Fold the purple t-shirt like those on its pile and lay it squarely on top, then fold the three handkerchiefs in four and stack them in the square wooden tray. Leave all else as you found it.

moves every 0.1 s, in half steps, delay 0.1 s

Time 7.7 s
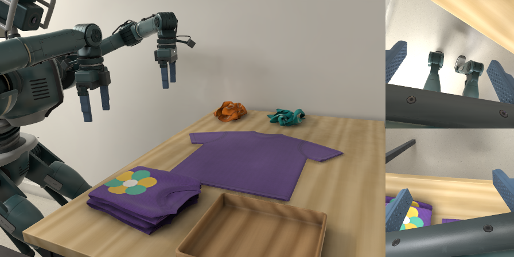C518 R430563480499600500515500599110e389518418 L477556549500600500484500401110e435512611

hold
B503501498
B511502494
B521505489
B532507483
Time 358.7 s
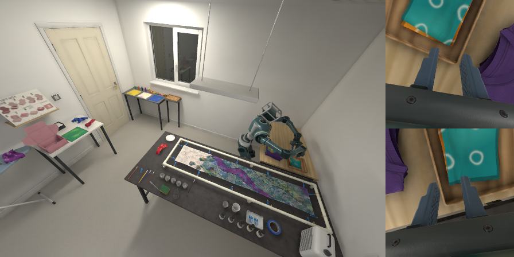C541 R842824497526595519591483461030e759765457 L854821524510593464403517517030e849764621

R487472515 L500468546492472500500
R487476515 L500472546490472500500
R489480516508504496500 L502474546490472500500
R489482518514510491500 L502474546492472498500e494472546
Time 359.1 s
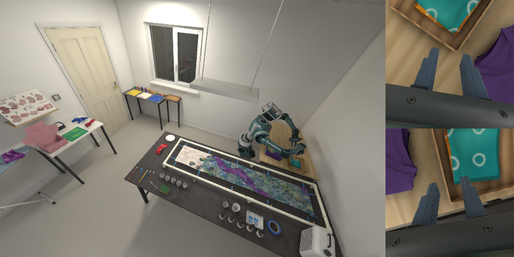C541 R840818500526595519591483461030e758763457 L854815533517591461402518499030e849761629

R491484518516514489500 L500474546492472498500
R491482518516514489500 L500476546490472498500
R493484522518512489500 L502478548490472498500
R493484524519512487500 L502476548490470498500
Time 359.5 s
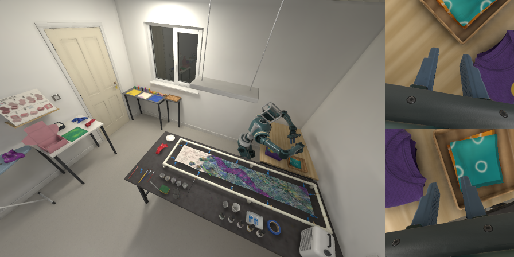C541 R838814505536589528585481450030e750765455 L855809544528587459405519474030e847755642

R493486524518514489500 L502476548492470498500
R493486524516514489497 L502478548492472498503
R495486526516512489500 L502478550490472498500
R497486528518512489500 L500480550490472498500e486488545
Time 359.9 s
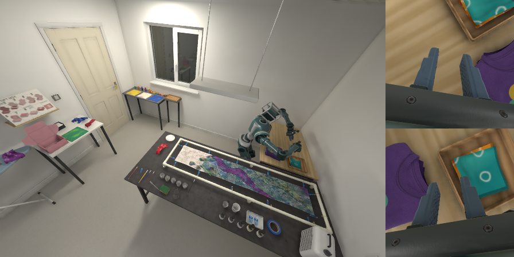C541 R836811510547581534577481440027e745767453 L855804554539583461414518453033e845753652

R497488530518512489500 L500480550490472498500e484488539
R497488530518514489500 L502482550492470498500e485488535
R499488530516514489500 L502482552492472498500
R501490532517514487500 L502484552490472498500
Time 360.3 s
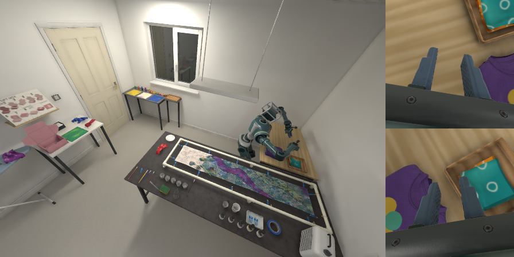C541 R836808516557572540569483430027e741768452 L855800566549580464426515434033e842751660

R501490534517512487500 L502484552490470498500
R500490536518512489500 L504486554490470498500
R500492536518514489500e504500500 L502486554490472498500
R502494538516514489497 L502490554492472498500
